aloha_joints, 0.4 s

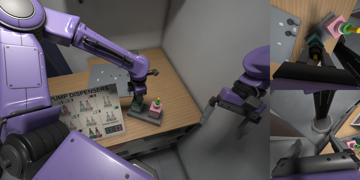R joints 162 -4 14 109 35 -97 42, 362 -146 312, -48 0 -88, 0 100 0, 94. L joints 137 35 34 121 -48 -63 -149, 424 180 174, 0 0 -100, -70 -71 0, 40. Torso joints 773. Base. Head 28 54. Camera 115 34 699, 52 27 -81, 46 -89 0
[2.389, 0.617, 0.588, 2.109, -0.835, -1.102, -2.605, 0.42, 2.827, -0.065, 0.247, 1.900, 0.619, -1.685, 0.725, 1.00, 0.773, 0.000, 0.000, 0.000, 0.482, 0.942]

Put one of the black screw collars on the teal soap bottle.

[2.371, 0.632, 0.601, 2.109, -0.855, -1.113, -2.682, 0.32, 2.825, -0.066, 0.247, 1.897, 0.620, -1.687, 0.726, 1.00, 0.773, 0.000, 0.000, 0.000, 0.482, 0.941]
